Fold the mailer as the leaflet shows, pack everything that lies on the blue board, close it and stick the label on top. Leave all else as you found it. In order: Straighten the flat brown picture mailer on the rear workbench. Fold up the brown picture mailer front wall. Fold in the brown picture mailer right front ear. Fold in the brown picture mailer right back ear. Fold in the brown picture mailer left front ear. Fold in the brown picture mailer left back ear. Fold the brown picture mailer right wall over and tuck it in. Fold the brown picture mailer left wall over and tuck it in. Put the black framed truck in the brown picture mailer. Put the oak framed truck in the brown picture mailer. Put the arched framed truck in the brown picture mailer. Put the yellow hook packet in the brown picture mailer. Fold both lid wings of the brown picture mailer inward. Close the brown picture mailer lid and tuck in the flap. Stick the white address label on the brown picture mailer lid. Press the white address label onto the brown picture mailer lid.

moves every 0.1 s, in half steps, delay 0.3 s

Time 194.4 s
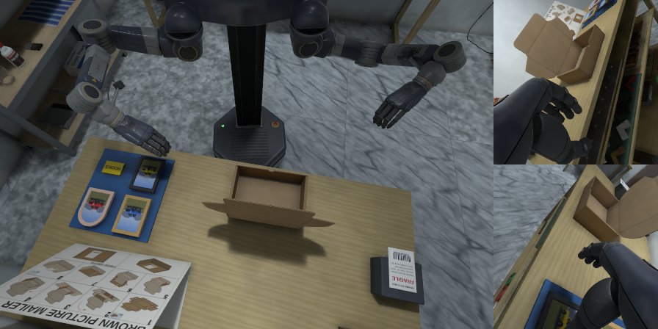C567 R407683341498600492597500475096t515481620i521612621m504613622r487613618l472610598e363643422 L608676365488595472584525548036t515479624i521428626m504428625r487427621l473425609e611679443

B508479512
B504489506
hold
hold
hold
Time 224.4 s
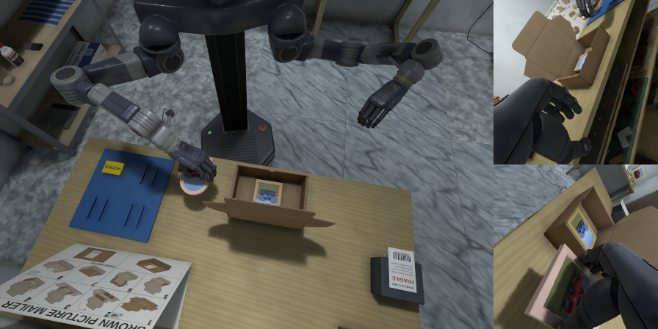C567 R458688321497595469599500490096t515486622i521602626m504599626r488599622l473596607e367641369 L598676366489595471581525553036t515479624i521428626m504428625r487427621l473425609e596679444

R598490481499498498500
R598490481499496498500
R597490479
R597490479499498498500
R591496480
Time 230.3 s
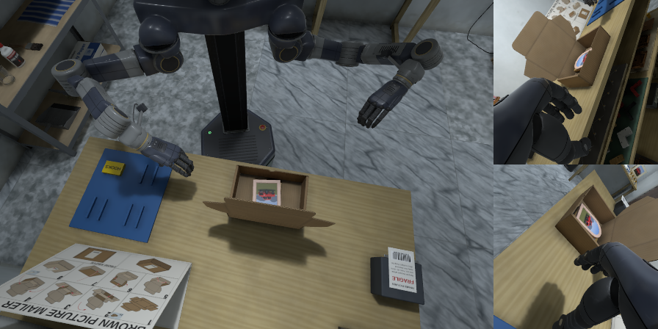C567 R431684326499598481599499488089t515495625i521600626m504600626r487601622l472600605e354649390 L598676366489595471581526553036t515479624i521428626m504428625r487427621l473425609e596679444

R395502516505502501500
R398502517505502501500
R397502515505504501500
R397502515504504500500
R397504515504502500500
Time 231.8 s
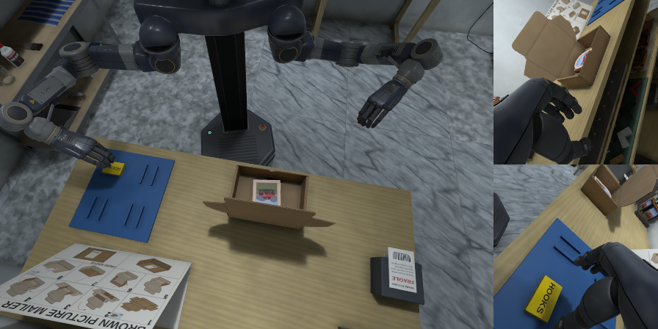C567 R364687336499600491599500484090t515494625i521598627m504600626r487601622l472600605e349653414 L598676366489595471581525553036t515479624i521428626m504428625r487427621l473425609e597679443

R502500499
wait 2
R499498503
R499504503
R501536502500502500500
R503568501
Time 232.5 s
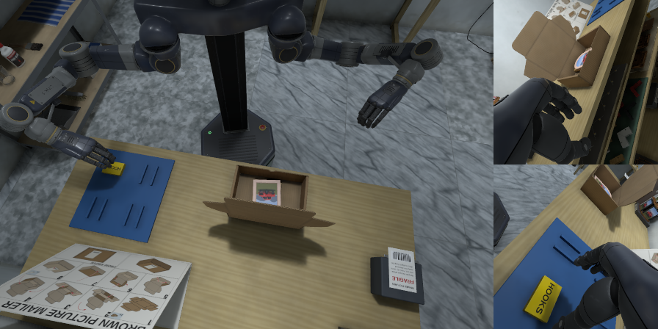C567 R364687336499600491599500483090t515494625i521598627m504600626r487601622l472600605e349653413 L598676366489595471581525553036t515479624i521428626m504428625r487427621l473425609e597679443

R503580501
R503574501
R501556502
R501540502
R501530502
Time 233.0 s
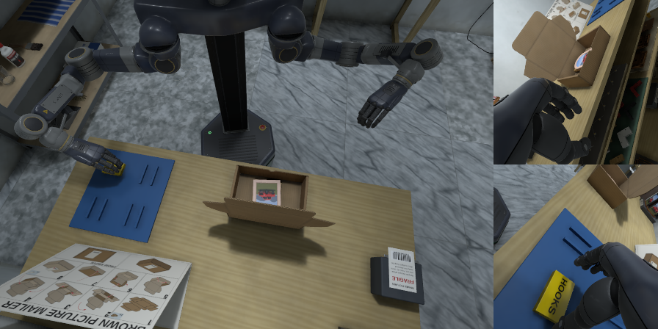C567 R364703335499600492598500483090t515494625i521598627m504600626r487601622l472600605e349661415 L598676365489595471581525553036t515479624i521428626m504428625r487427621l473425609e597679443

R501524502
R498514501
hold
Ri500503499
Rt500502501i500504499r500497500l500498501
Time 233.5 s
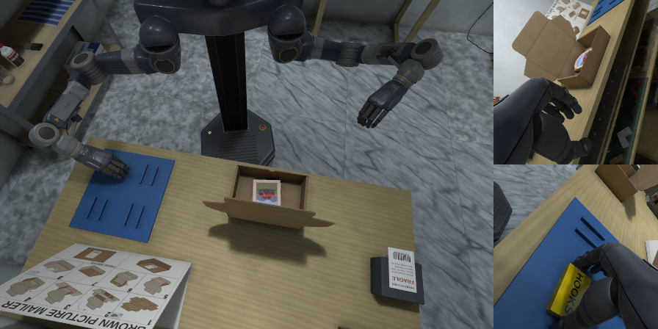C567 R365711335499600491598500483090t515494625i521598627m504600626r487601622l472600605e350665415 L598676366489595471581525553036t515479624i521428626m504428625r487427621l473425609e597679443

Rt500508502i500501500m500498500
Rt500514502i500497501m500496500
hold
Rr500499500
Rt501507500i500497500m500498500r500498500l500499500
R501500502
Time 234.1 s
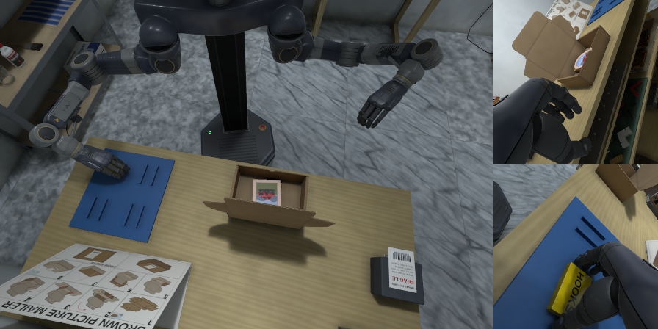C567 R364711335498600491598500483081t515502626i521599626m504598625r487598622l472598606e350665415 L598676366489595471581525553036t515479624i521428626m504428625r487427621l473425609e597679443

R501490502t501506500i500497500m500498500r500498500l500499501
R501476502t500505500i500497501m500497500r500497500l499500500
R501460502i500495501
R501448502t500504500l500499500
R501444502t500505500i500496500
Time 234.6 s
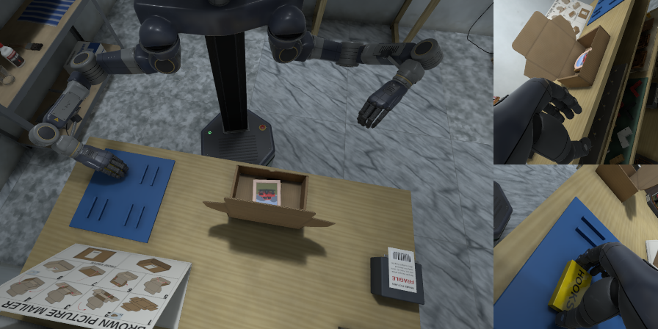C567 R364710335498600492598500483073t515508626i521596627m504596625r487596622l473594607e350665415 L598676365489595471581525553036t515479624i521428626m504428625r487427621l473425609e597679443

R499448503t500506500r500499500
R499468503
Rt500507499m500498500r500498500
Rl500500501
R500500500i500496500m500497500l500499501
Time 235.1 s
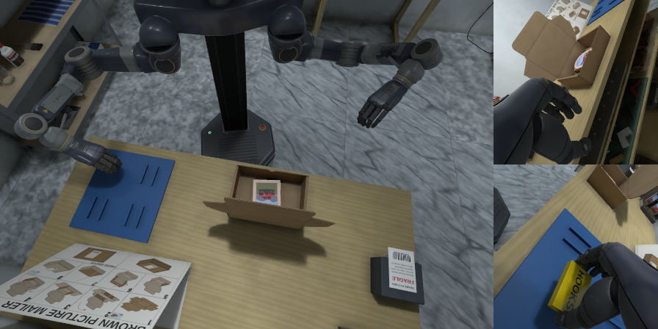C567 R364697335498600491598500483071t515507626i521594627m504594625r487594622l472594607e349658415 L598676366489595471581525553036t515479624i521428626m504428625r487427621l473425609e597679443

R500494500t500506500r500499500
R501462502t500502500i500499500m500499500l500499500
R499434503t500499500i500501500m500501500r500501500l500501499
R499450503t500498501i500503501m500503500r500503500l500503499
Rt500497501i500500501m500504500r500504500l499507497
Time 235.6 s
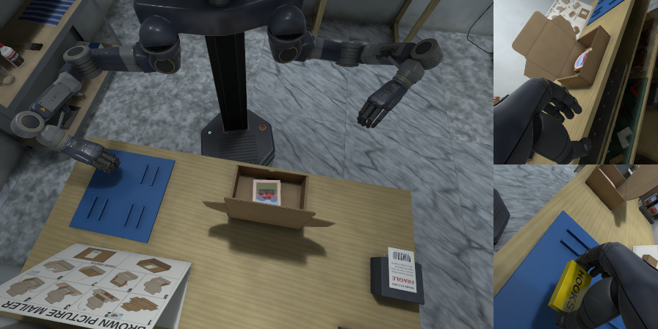C567 R364696335499600491598500483071t515507625i521593626m504593625r487593622l472593608e349657414 L598676366489595471581525553036t515479624i521428626m504428625r487427621l473425609e597679443

Ri500503500
Rt500493499m500504500r500504500l500508496
Rt500492499i500502499
Rt500492499i500501499l500505498
R502518503500504500500t500495499e500516504
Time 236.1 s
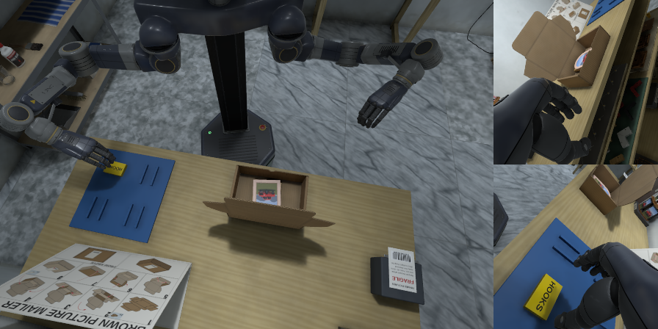C567 R364686335498600491598500483078t515504626i521596627m504597625r487597622l472595607e349653413 L598676366489595471581525553036t515479624i521428626m504428625r487427621l473425609e597679443

R505554501500510500500i500502499l499500500e502540515
R508576502500512500500
R508580502500508500500
R505566501500506500500
R503548501
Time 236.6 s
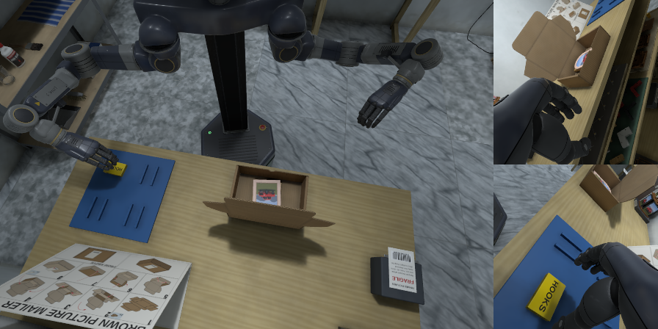C567 R365694335498600492598500478090t515495625i521599626m504600625r487600622l472600604e349659416 L598676366489595471581525553036t515479624i521428626m504428625r487427621l473425609e596679444

R501534502
R501526502
R498518501
R498508501
hold
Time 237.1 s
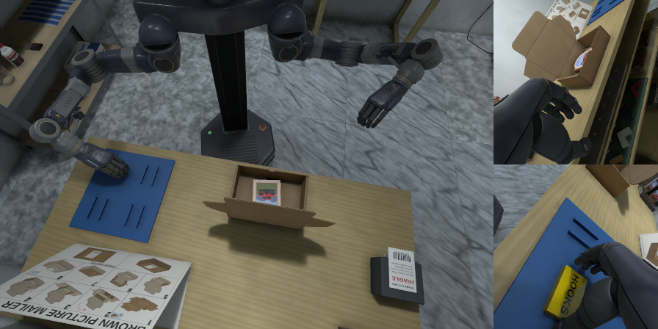C567 R366709335498600492597500474090t515494625i521599625m504600625r487600622l472600605e350665417 L598676366489595471581525553036t515479624i521428626m504428625r487427621l473425609e596679444

Rt500503500i500496500m500496500r500496500l500502499
Rt500511500i500488500m500488500r500489500l500496502
Rt500511500i500488500r500489500
Rt500510500i500489500m500488500r500489500l500492504
Rt500499500i500499500m499500500r500495500l500491503
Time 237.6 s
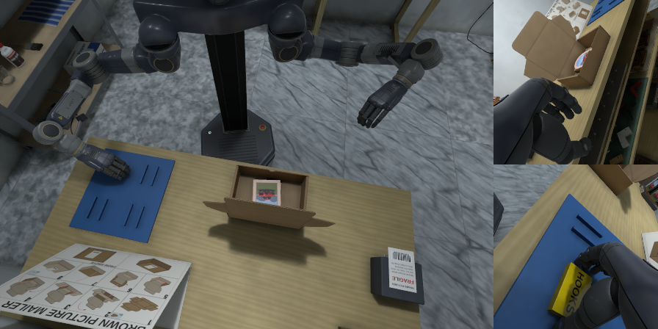C567 R366711335498600492597500474086t515496625i521597625m504598625r487597622l472601604e350666417 L598676366489595471581525553036t515479624i521428626m504428625r487427621l473425609e596679444

Rt500505500i500498500m500500499r500501500l500491503
Rt500512500i500496500r501500500
Rt500516500i500493500m500497499r501498500
Rt500513500m500496500
Rt500514500i500490500m500493500r500497500l500498500
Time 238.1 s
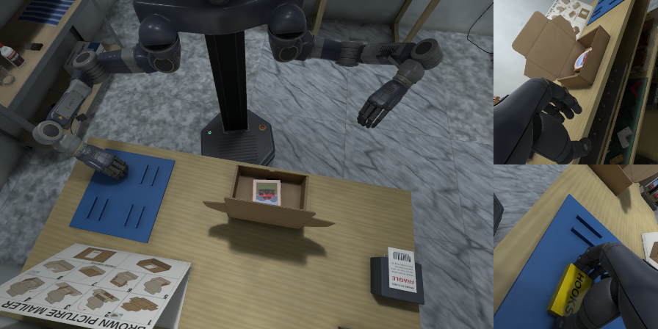C567 R366711335498600492597500474072t516502625i521589625m504590625r487589622l472588609e350666417 L598676366489595471581525553036t515479624i521428626m504428625r487427621l473425609e596679444

R501498502i500489500
R499488503i500490500r500497500
R499476503t500515500m500495500
R501460502
R501448502
R501444502
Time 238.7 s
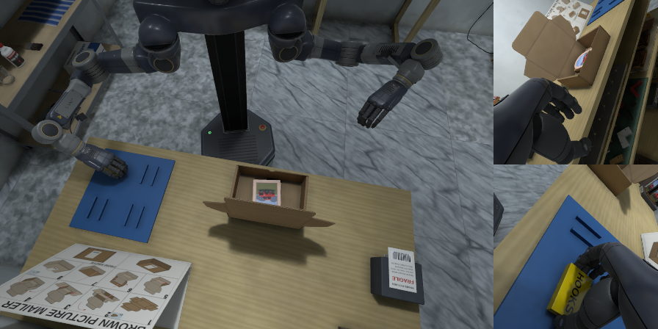C567 R366709335498600492597500474069t516504625i521588625m504588625r487588622l472585610e350665417 L598676365489595471581525553036t515479624i521428626m504428625r487427621l473425609e596679444

R500450500
R500468500
hold
R499498503
hold
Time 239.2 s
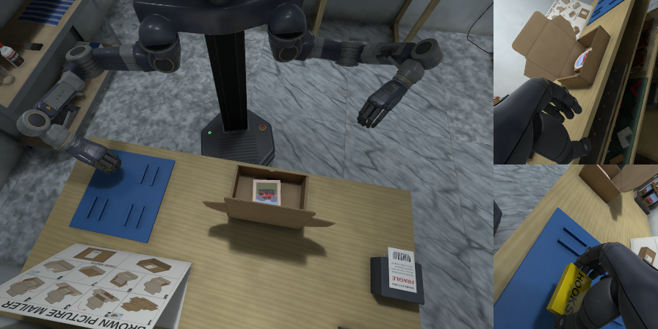C567 R366696335498600492597500474069t516504625i521588625m504588625r487588622l472585610e349659416 L598676366489595471581525553036t515479624i521428626m504428625r487427621l473425609e596679444

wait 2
R543496493
R586492484500498500500
R605490481
R605490481498498501500
R602490483497498499500
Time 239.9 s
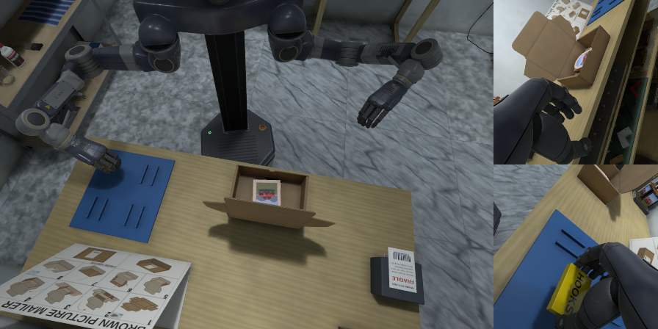C567 R370696335498600492597500474069t516504625i521588625m504588625r487588622l472585610e349659416 L598676366489595471581525553036t515479624i521428626m504428625r487427621l473425609e596679444

R601490482499498498500
R601490482499498498500
R601490482499498498500e510494443
R601490482500498500500e515490435
R601488482500498500500
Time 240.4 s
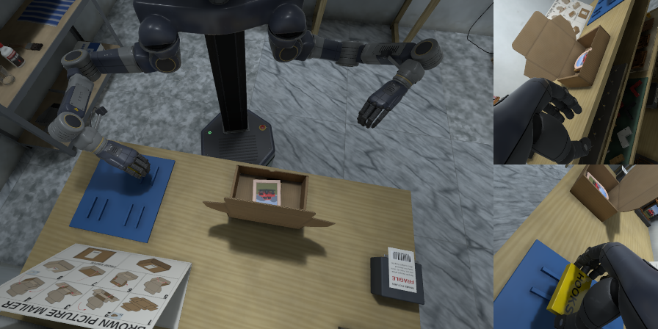C567 R401693328497600492597501477069t516504625i521588625m504588625r487588622l472585610e350656404 L598676366489595471581525553036t515479624i521428626m504428625r487427621l473425609e596679444

R601490482499498498500
R601492482499498498500
R601490482
R601488482499498498500
R601488482
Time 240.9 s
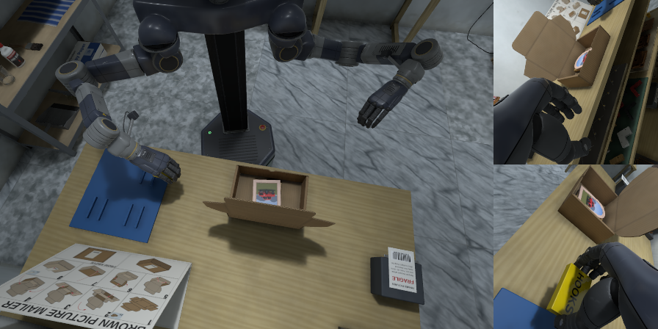C567 R429691323498600492598500478069t516504625i521588625m504588625r487588622l472585610e356651385 L598676366489595471581525553036t515479624i521428626m504428625r487427621l473425609e596679444

R601490482500498500500
R599490483498496501500e563484430
R601490482e571492432
R601490482499498498500e575486439
R598490481e577486445
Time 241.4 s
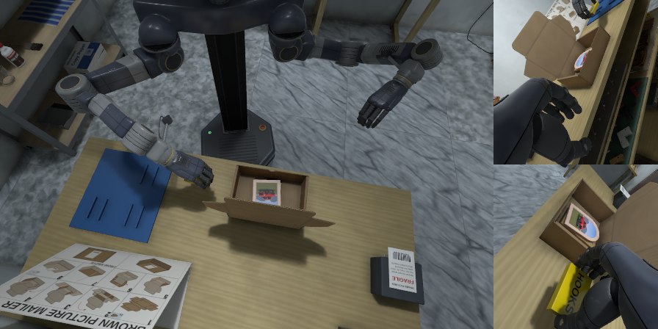C567 R455688318498600492598501480069t516504625i521588625m504588625r487588622l472585610e367645368 L598676366489595471581525553036t515479624i521428626m504428625r487427621l473425609e596679444

R599490483499498498500
R599490483
R599490483499498498500
R598490481
R595500480
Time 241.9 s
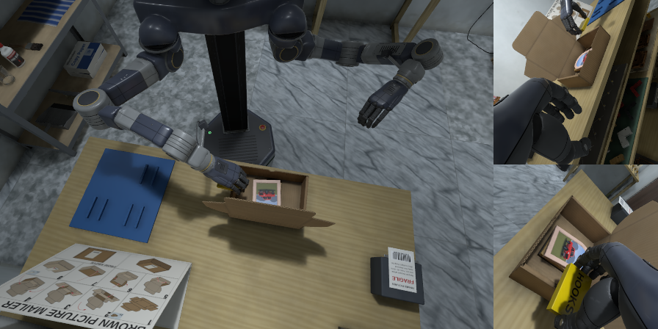C567 R483686312498600492598500482069t516504625i521588625m504588625r487588622l472585610e389641351 L598676366489595471581525553036t515479624i521428626m504428625r487427621l473425609e596679444

R586516484497498499500
R554548489t499515500r500497500
R519574493
R500570496
R497550499
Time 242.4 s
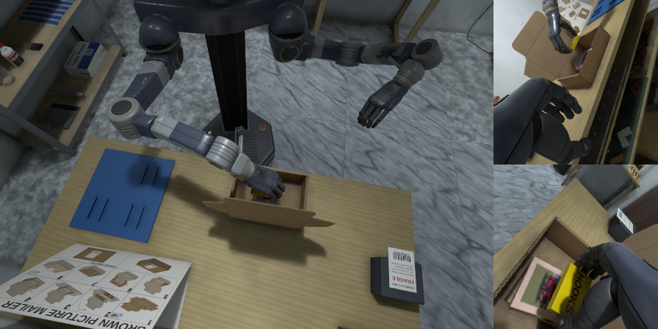C567 R512688306498600491599500484069t516504625i521588625m504588625r487588622l472585610e416642343 L598676366489595471581525553036t515479624i521428626m504428625r487427621l473425609e596679444

R497534502
R498524501500500500500
R498512501
hold
hold
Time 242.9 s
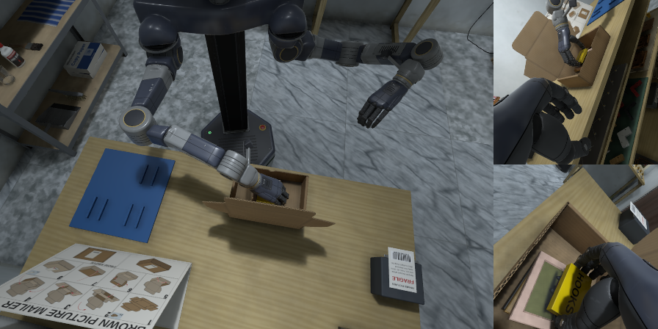C567 R513702305499600491599500484069t516504625i521588625m504588625r487588622l472585610e417649342 L598676366489595471581525553036t515479624i521428626m504428625r487427621l473425609e596679444

R497498502
hold
R497498502
hold
R497498502
R497498502
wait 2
Rt500508500i500496500m500498500r500499500
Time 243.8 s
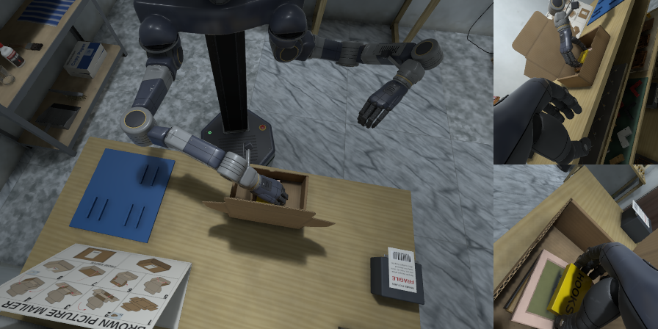C567 R513704305498600491599500484069t516504625i521588625m504588625r487588622l472585610e417650342 L598676366489595471581525553036t515479624i521428626m504428625r487427621l473425609e596679444

Rt500501500i500500501m500499500r500499500
Rt500498500i500502500m500502500r500502500l500502500
Rt500498500i500503500m500503500r500503500
Rt500497500i500504499m500504500r500505500l500503500
Rt500493500i500509500m500508500r500509500l500509497
Rt500494500m500508500r500508500l500510496
Rl500509496
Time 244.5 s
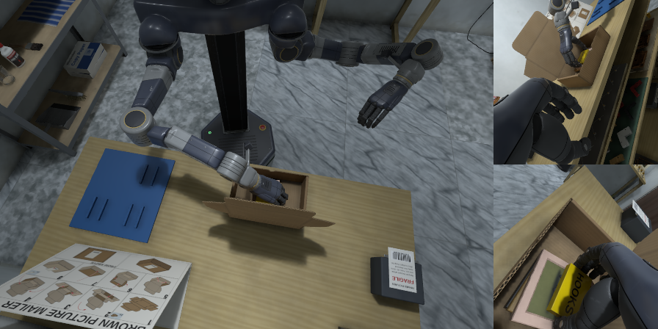C567 R513704305498600491599500484074t516501624i521590625m504590625r487590622l472587610e416650342 L598676366489595471581525553036t515479624i521428626m504428625r487427621l473425609e596679444

hold
Rt499500500
R498478501
R498440501
R498412501
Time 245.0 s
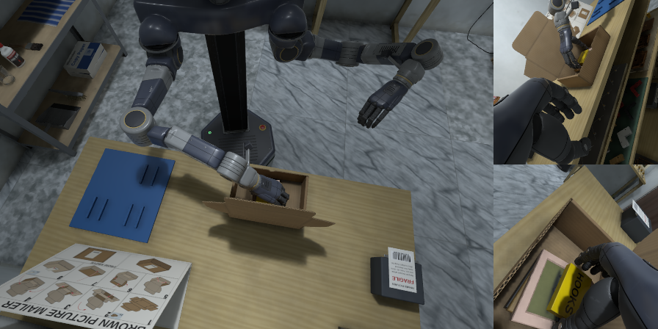C567 R513704305498600491599500484089t516494624i521599625m504599625r487599622l473596606e416650342 L598676366489595471581525553036t515479624i521428626m504428625r487427621l473425609e596679444

R498406504
R498428504
R498466501
R498492501
hold
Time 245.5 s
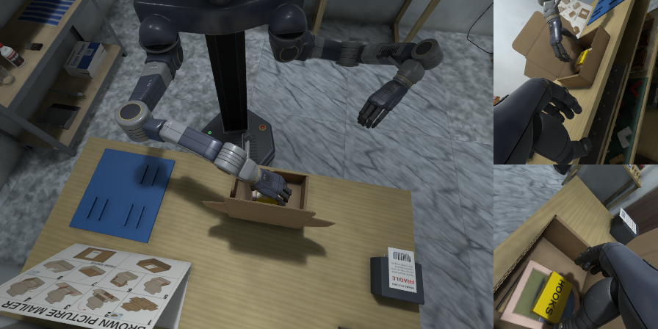C567 R513686305499600491599500484089t515494624i521599625m504599625r487599622l472597606e417640343 L598676366489595471581526553036t515479624i521428626m504428625r487427621l473425609e596679444

hold
hold
Rt500499500i501502500m500501500r500493500l500501500
Rt500496499i502504499m501504500r501465492l502481504
Rt500494499i502505499m502506500r502445470l505452494
Ri502505499m502506500r503452453l506443468
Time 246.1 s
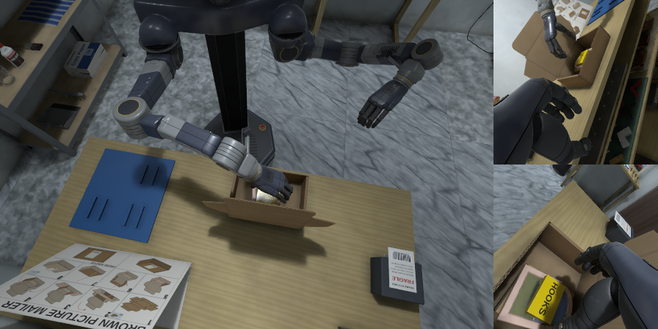C567 R513683305498600491599500484090t515494624i521599625m504599625r487599622l472597606e417639343 L598676366489595471581525553036t515479624i521428626m504428625r487427621l473425609e596679444

Rr502477454l504464452
Rr501495477l501489462
hold
Rr500500496l501501495
hold
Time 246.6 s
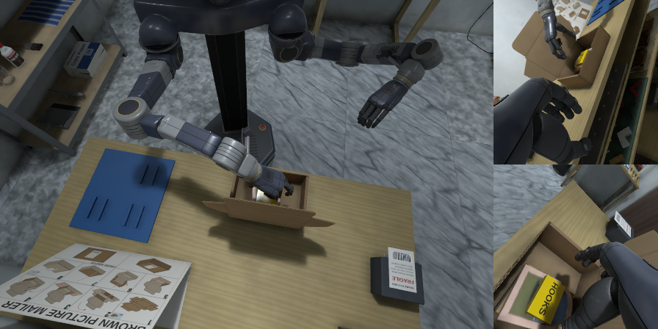C567 R513684305498600491599500484096t515488623i524606624m506606625r490540572l478537570e417639343 L598676366489595471581525553036t515479624i521428626m504428625r487427621l473425609e596679444

Rr500500498 Lt500503501i500495501m500498500r501501500
Rr500501499 Lt500513502i501485502m500489502r501512495l501506499
Lt500525501i502474500m501478502r502529476l504523491
Lt501528498i503474498m502471500r502531456l507536469
Lt501520497i502484497m502477498r502518457l504527458
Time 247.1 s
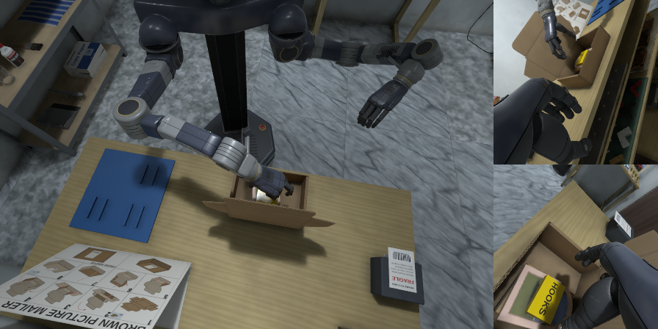C567 R513684305498600491599500484096t515488623i524606624m506606625r490540567l479539560e417639343 L598676366489595471581525553040t514481625i521425626m504427625r488428621l473425609e596679444

Li501492498r501504470l501511465
Lt500504499l500501481
hold
Lr500500498l501500496 B500501500
B500506496
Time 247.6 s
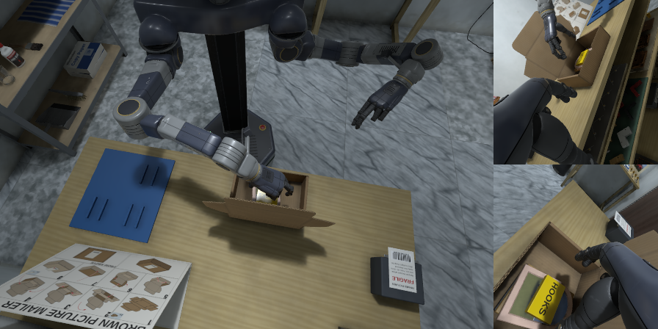C567 R513684305498600491599500484096t515488623i524606624m506606625r490540566l479539560e417639343 L598676366489595471581525553096t515511623i524395625m506394626r490460569l478461565e596679444

B499516489
B499528482
B498539476
B498547471
B498553467
